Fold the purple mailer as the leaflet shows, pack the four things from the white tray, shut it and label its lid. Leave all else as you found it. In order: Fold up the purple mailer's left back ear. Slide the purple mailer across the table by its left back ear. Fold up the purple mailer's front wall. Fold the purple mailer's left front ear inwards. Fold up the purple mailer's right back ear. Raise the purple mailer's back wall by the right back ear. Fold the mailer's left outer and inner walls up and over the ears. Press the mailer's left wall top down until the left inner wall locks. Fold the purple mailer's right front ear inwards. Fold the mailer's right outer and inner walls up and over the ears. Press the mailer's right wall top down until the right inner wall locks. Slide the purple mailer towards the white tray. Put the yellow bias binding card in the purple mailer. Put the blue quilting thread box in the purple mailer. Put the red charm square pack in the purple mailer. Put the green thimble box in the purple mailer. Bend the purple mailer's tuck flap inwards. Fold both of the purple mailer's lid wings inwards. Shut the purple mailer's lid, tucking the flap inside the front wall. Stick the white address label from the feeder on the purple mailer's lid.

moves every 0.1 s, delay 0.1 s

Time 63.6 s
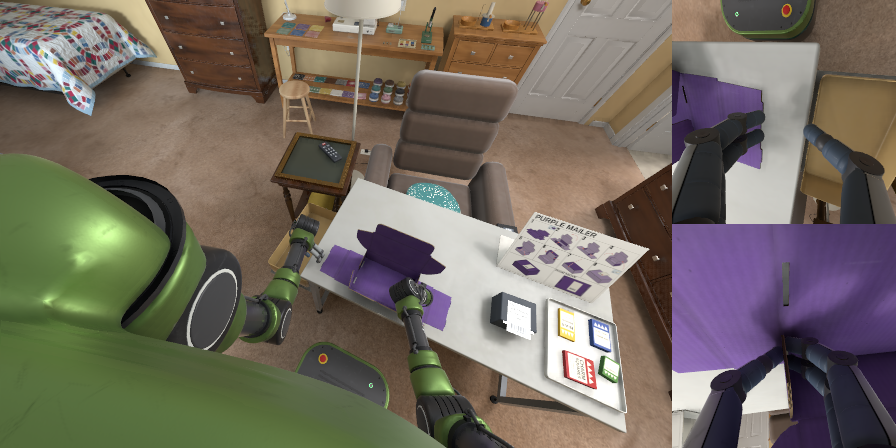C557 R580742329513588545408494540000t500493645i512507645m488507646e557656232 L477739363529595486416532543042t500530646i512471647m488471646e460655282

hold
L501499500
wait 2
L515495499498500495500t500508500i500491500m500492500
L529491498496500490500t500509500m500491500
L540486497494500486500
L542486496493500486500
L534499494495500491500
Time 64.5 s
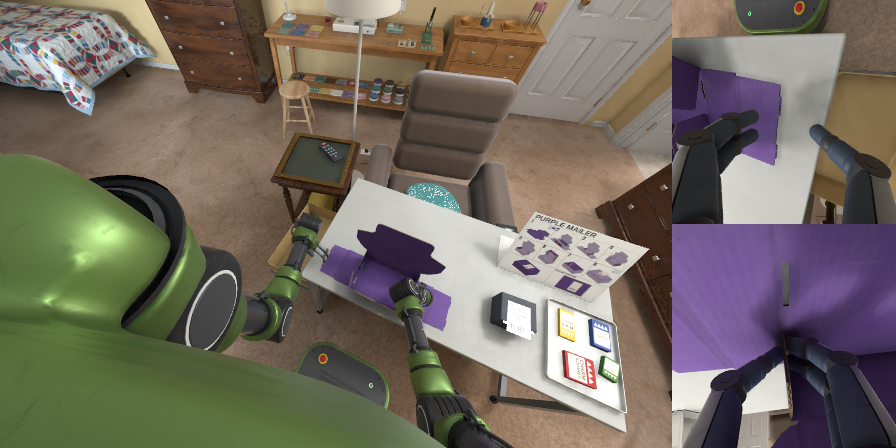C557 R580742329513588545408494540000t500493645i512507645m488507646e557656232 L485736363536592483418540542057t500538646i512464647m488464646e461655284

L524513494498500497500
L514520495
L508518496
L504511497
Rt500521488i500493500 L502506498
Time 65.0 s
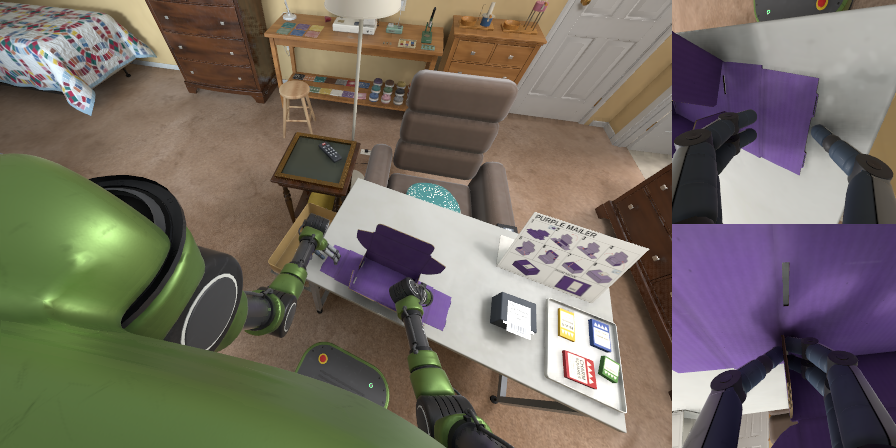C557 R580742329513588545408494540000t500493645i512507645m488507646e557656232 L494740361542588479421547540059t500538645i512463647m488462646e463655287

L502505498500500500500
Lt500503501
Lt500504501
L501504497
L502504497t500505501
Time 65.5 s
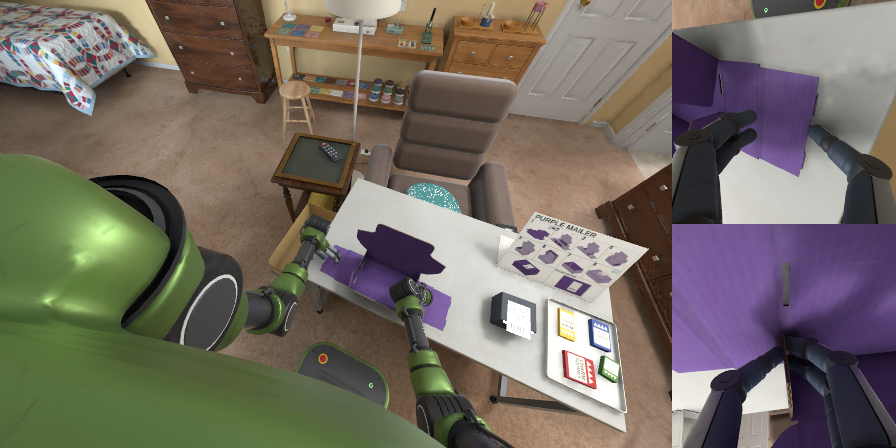C557 R580742329513588545408494540000t500493645i512507645m488507646e557656233 L495740362541589480420545540057t500536645i512463647m488462646e463655288

R499507498 L505505495t500506501
R499508498 L507505494
L508505494t500506501
L509505493
R500508498t500519490i500487495m500487493 L509504493t500505502
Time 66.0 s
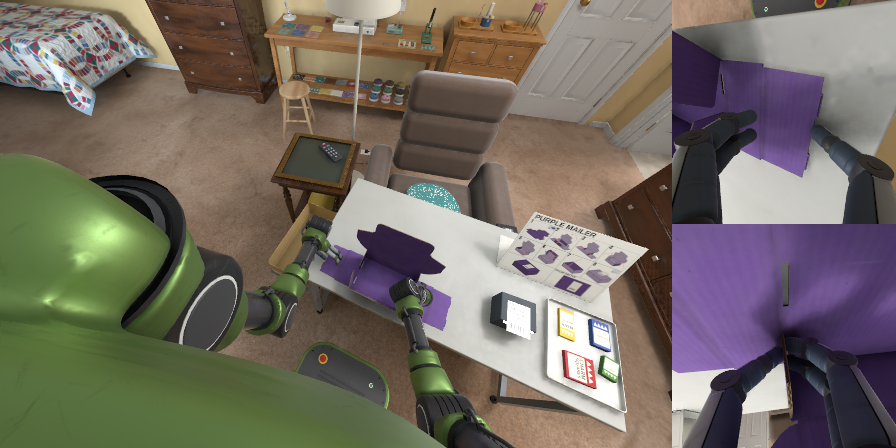C557 R580742329513588545409494540000t500493645i512507645m488507646e557656233 L496740361541589481420545540059t500538645i512463647m488462646e464655287

L508503493t500505502
L506501494499500499500
L505500495t500502501
L504498495499500499500
L504495495499500499500t500498500
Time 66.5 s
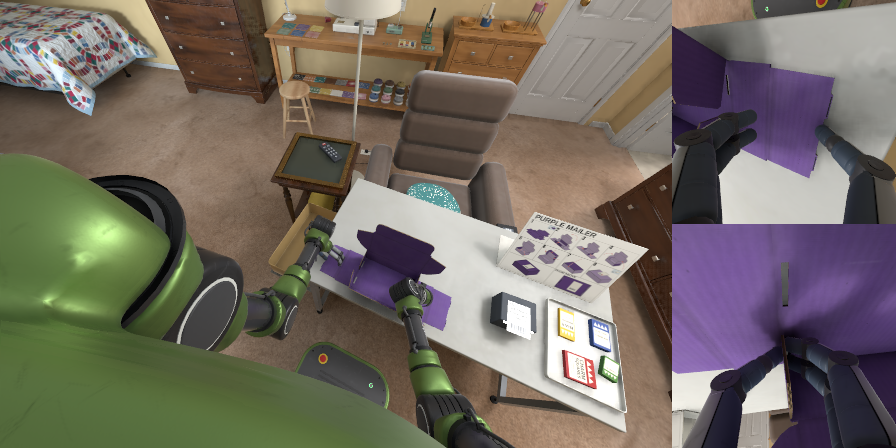C557 R580743329514588545409494540000t500493645i512507644m488507646e557656233 L499739360540590481420544541064t500544646i512463647m488462646e464655286

L504492496500500500500t500496500
L503491497500500501500t500495500
Lt500493500
L502496498500500500500t500492499
Lt500490499
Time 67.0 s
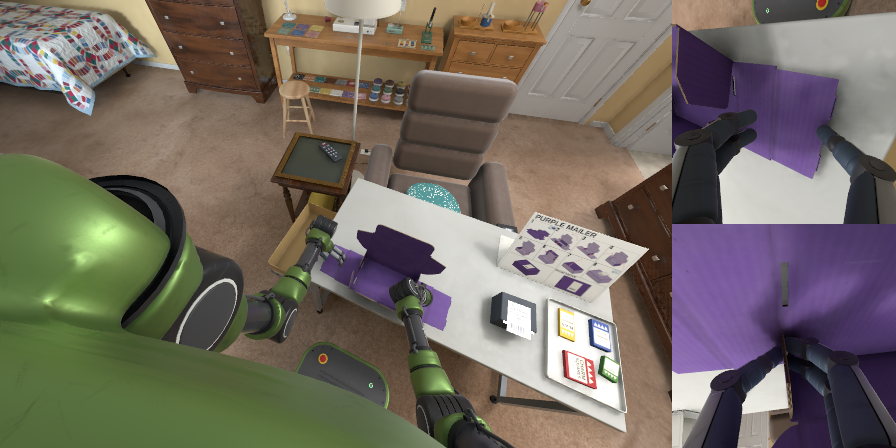C557 R580743329514588545409494540000t500493645i512507644m488507646e557656233 L499737359539590481419543541066t500546646i512463647m488462646e464655284

Lt500489499
Lt500488499
Lt500488499
L505495497500500500500t500487499
L508490495501500501500t500486499
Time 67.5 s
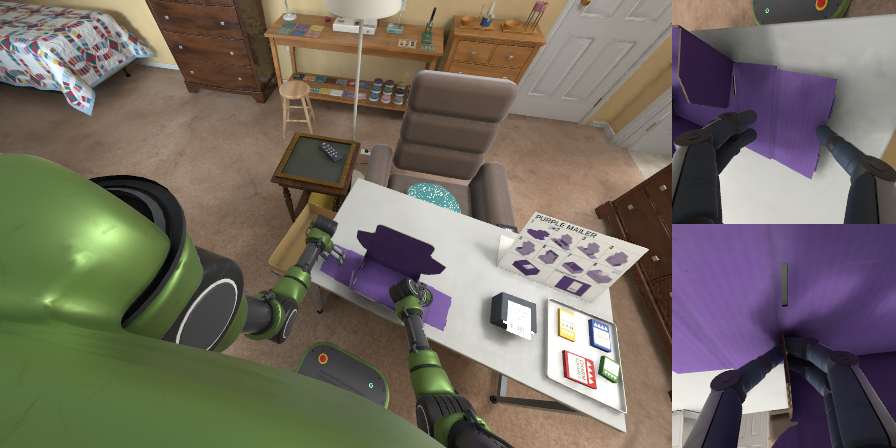C557 R580743329514588545409494540000t500493645i512507644m488507646e557656232 L499736359538590481419543541064t500544646i512463647m488462646e464655284

L512486494501500502500t500486499
L515484492502500503500t500485499
L518485490502500504500t500484499
L520487489502500504500t500483498
L523490487502501504500t500482498
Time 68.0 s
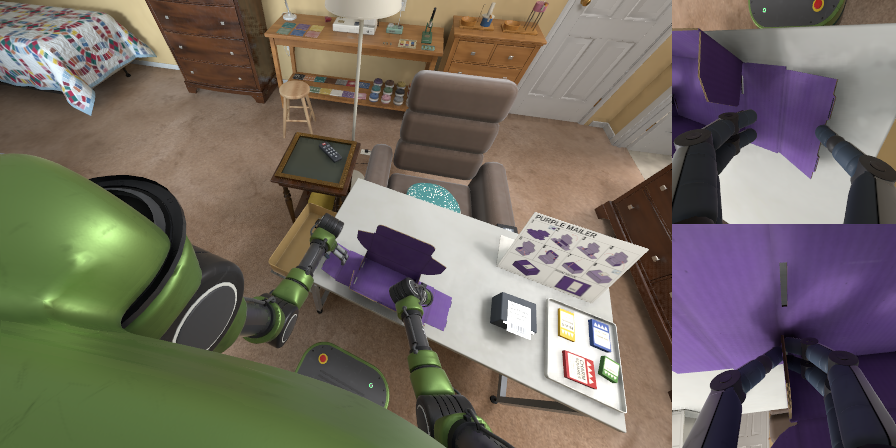C557 R581743329514588545409494540000t500492645i512506643m488507646e558656233 L502731358534593484417537541064t500544645i512463647m488462646e464655282

L525493486502501505500t500481498
L527497486502501505500t500480498
L527501485502500505500
L526505486t500482499
R499507498500499500500 L524509487
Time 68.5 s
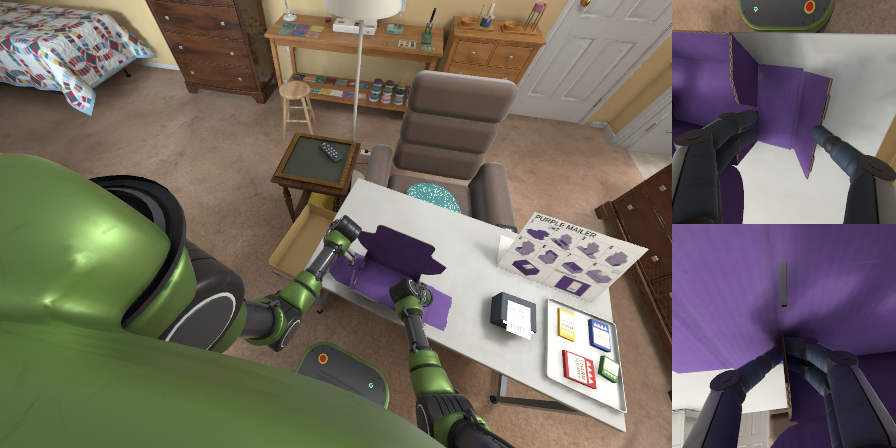C557 R581743329514588545409494540000t500492645i512506643m488507646e558656233 L508726355524597489414526543059t500539644i512463647m488462646e466655281

R499507498 L519508490498501495500t500500502
L515505492496501493500t500508504
L511504493495500490500t500514504
L509504494494500487500t500517504
L507505495493500486500t500519503
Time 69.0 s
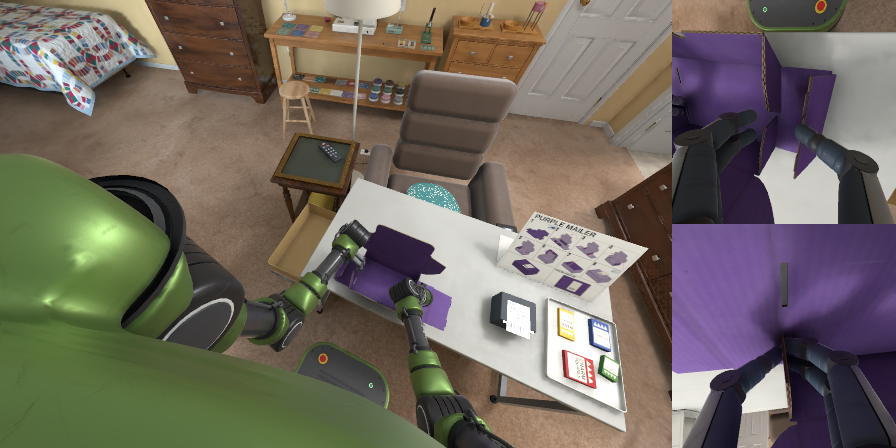C557 R580743329514588546408494540000t500492645i512506644m488507646e557656233 L517727350527595487415530543042t500521643i512463647m488462646e467655282

L505506496493500486500t500521503
L502506498495500490500t500522503
L500505499497500494500t500524502
Lt500526501
Lt500528501
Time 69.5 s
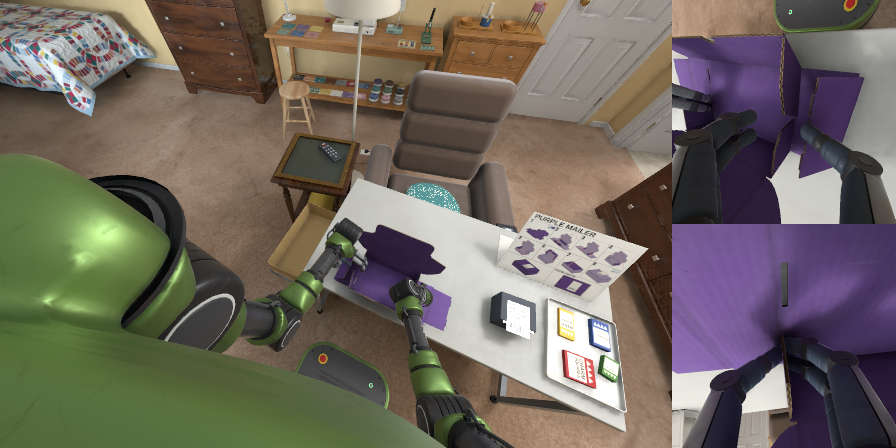C557 R580743329514588546408494540000t500492645i512507644m488507646e557656233 L520728349541589480420545540047t500527645i512463647m488462646e465655282

Lt500529500
Lt500531500
Lt500532499
L494504502500500501500t500511502i500505500m500505500
L489498505503500506500t500503501
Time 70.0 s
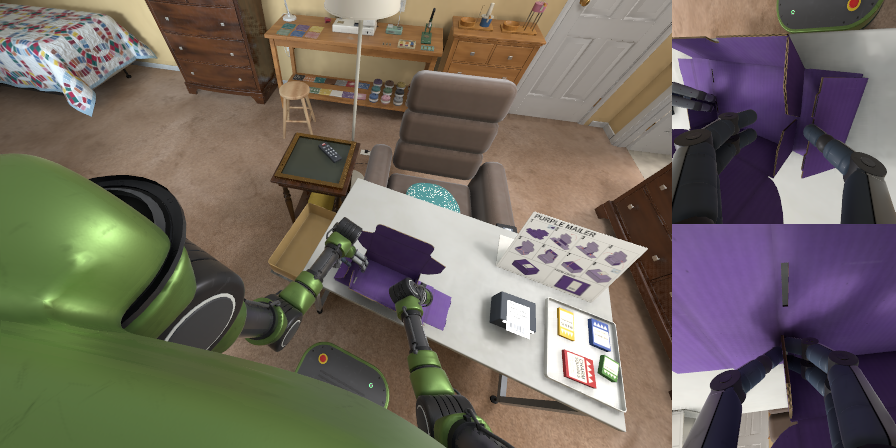C557 R580743330513588546408493540000t500492645i512507644m488507646e557656234 L521727349542588480421547540051t500531645i512463647m488462646e465655282

L481490508505500511500t500501501i500505500m500505500
L472484511507500514500t500502501i500505500m500505500
L462483514507500514500t500501501i500502500m500502500
L450490517t500496499i500504499m500504499
L441499520502500503500t500501500i500502500m500502500
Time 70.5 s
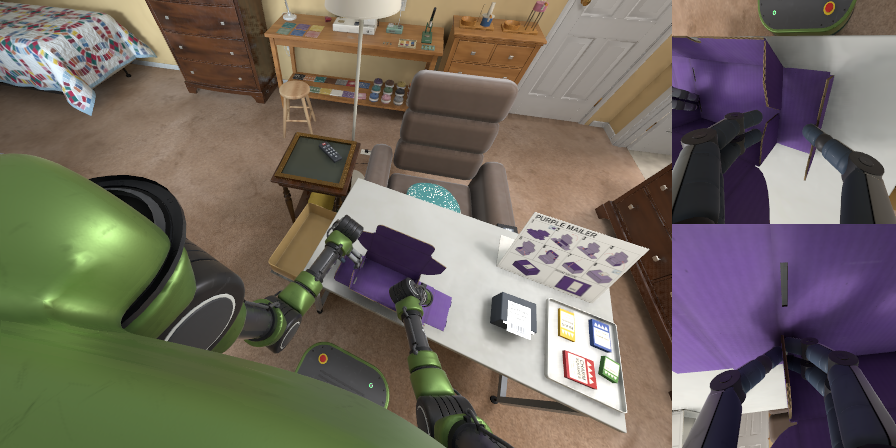C557 R580743329514588545408494540000t500492645i512506643m488507646e557656232 L515724351532593484416536542044t500529645i512468647m488468647e465656280

L435510521500500499500
L435519521499500498500
L440527519
L448533515
L462535510
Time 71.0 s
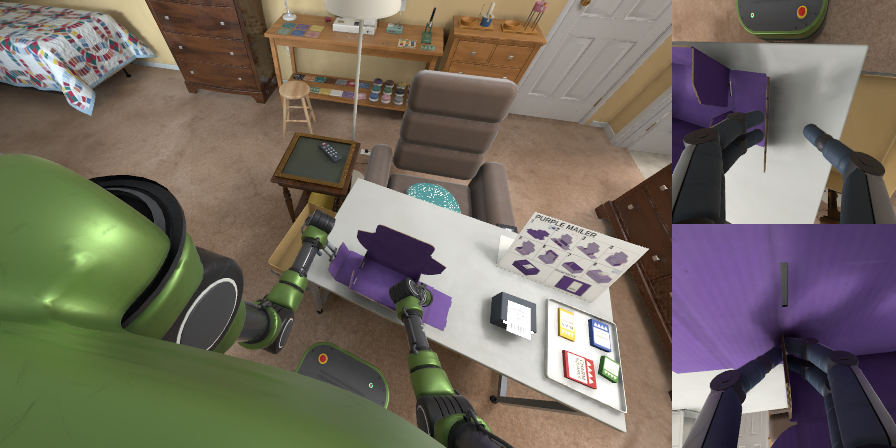C557 R580743329514588545408494540000t500492645i512506644m488507646e557656232 L489727360529595486416533542043t500530645i512471647m488470646e461656279

L475532505
L487522501
hold
hold
hold
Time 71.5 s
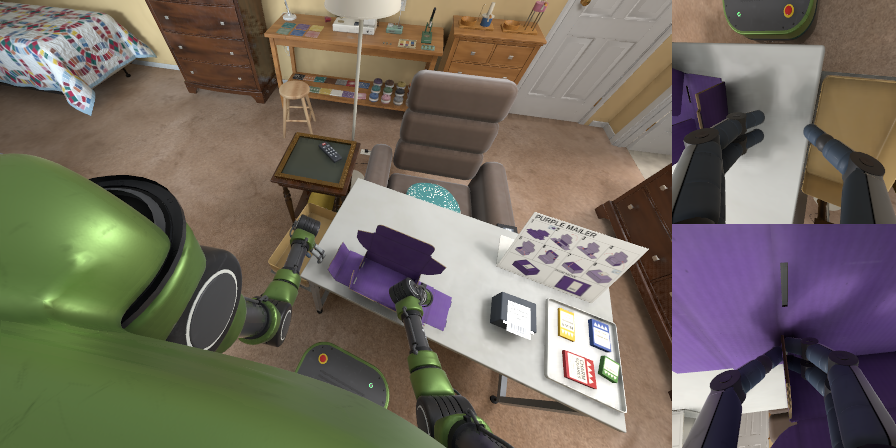C557 R580743329514588545408494540000t500492645i512507644m488507646e557656232 L478738362529595486416533542043t500530645i512471647m488471646e460656282

hold
L508504495
L516506490500500499500
L522505487498500496500
L524501486496500493500
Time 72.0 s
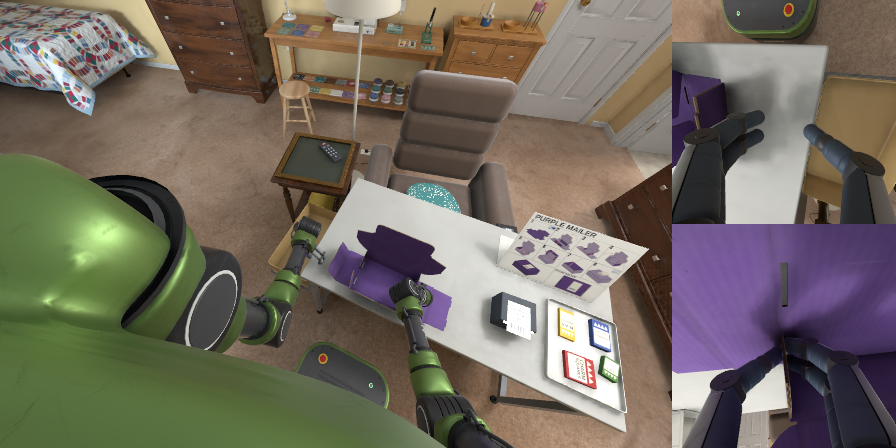C557 R580743329514588545408494540000t500492645i512506644m488507646e557656232 L480739361529595486415532543043t500530645i512471647m488471646e461656281

L526498486494500488500
L528496486492500484500
L528496486491500481500
L527496486490500479500
L524497487489500478500
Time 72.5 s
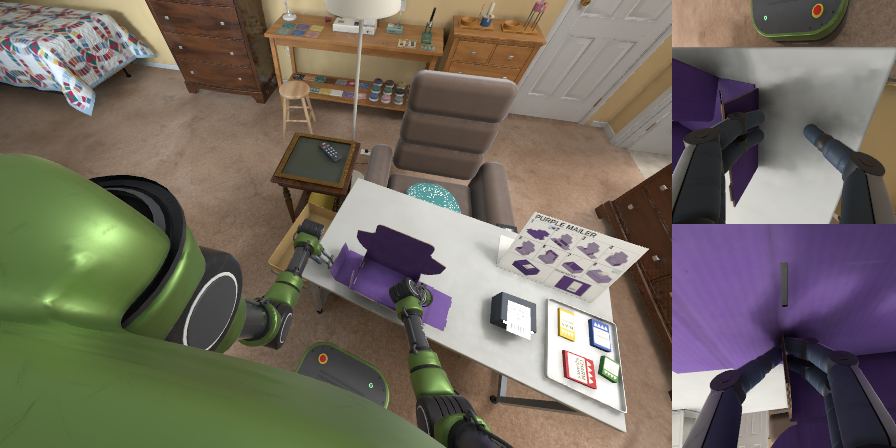C557 R580743329514588545408494540000t500492645i512506644m488507646e557656232 L491739356544587479422549539043t500531645i512471647m488471646e461656281

L522498488489500478500
L519500490489500478500
L516502492490500479500i500499500
L513502493490500480500
L512502494491500482500i500498500
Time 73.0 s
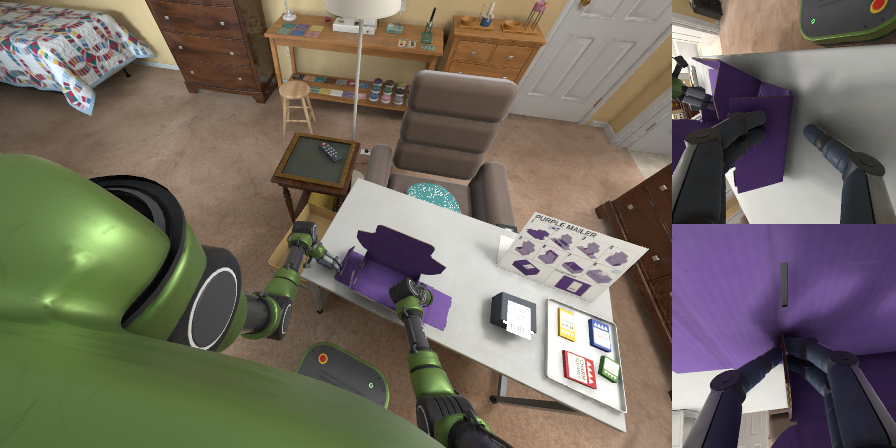C557 R580743329514588545408494540000t500492645i512506644m488507646e557656232 L500738351567566467441575530042t500531645i512472646m488471646e460655286

L512499494493500486500m500499500
L513497494495500489500i500497500m500498500
L513491493
L515486491i500498501m500498501
L519481489500500500500t500499500m500500501
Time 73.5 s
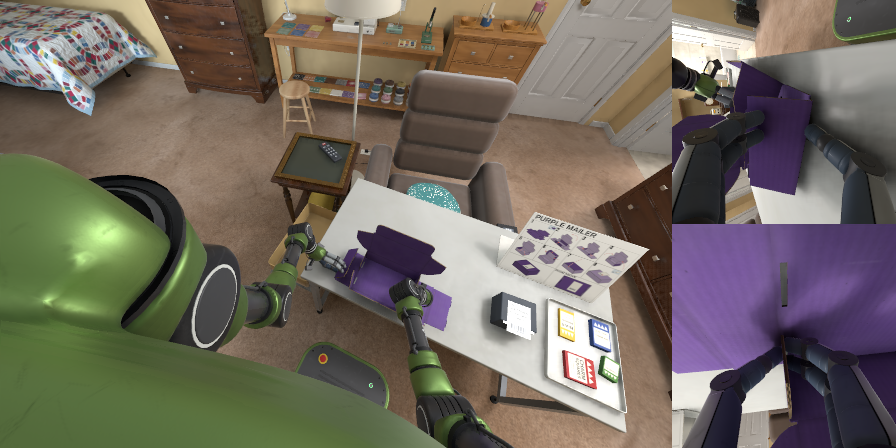C557 R580743329514588545408494540000t500492645i512506643m488507646e557656232 L505737349578549461457587522045t500532645i512470646m488470646e460654291

L522478487501500503500t500495499i500504500m500504500
L523479488504500508500t500492499i500506499m500506499
L523482487505500511500t500491498i500507498m500506498
L518487491505500509500t500491498i500506498m500507498
Lt500495500i500503500m500503500
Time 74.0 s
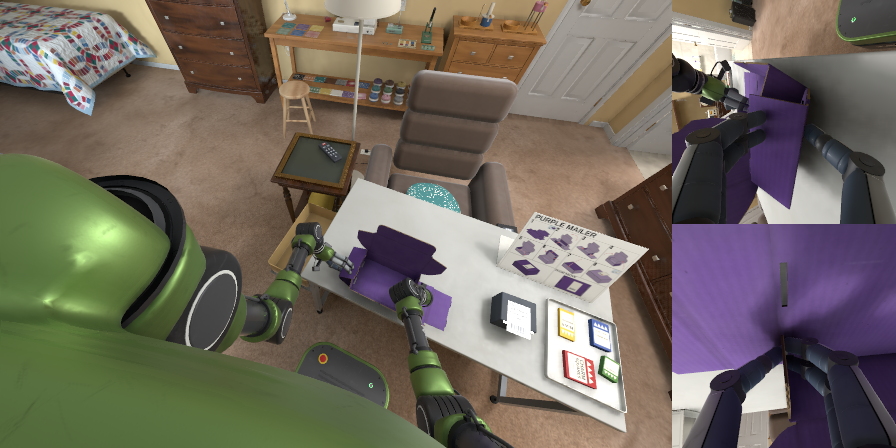C557 R580743329514588545408494540000t500492645i512506643m488507646e557656232 L513730345575555463451584524038t500529645i512474646m488474646e461656282

Lt500498500
Li500500501m500500501
Lt500500501i500499500
Lm500499500
L500500499t500501500i500498500
